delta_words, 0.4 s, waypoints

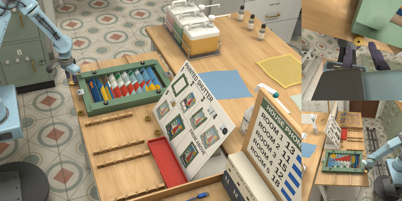R -393 1084 1369, -1 100 0, 77 0 -63, 37. Base. Camera 1968, 1 67 74, 100 -2 0

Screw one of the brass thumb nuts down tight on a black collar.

R right 4 down 30 near 2 B500500500
